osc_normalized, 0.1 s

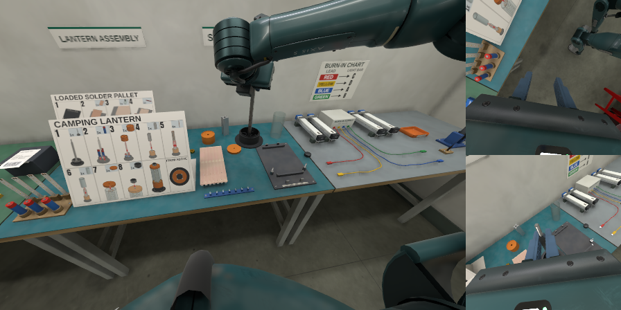R 563 -159 1142, 74 -43 -51, -51 -86 0, 10. L 331 458 994, 6 -17 -98, -94 -34 1, 45. Base. Camera 114 -15 1278, 75 -14 -65, -18 -98 0

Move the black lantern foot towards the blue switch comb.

[0.000, 0.000, 0.000, 0.000, 0.000, 0.000, 0.87, 0.000, 0.000, 0.000, 0.000, 0.000, 0.000, 0.19, 0.000, 0.000, 0.000]
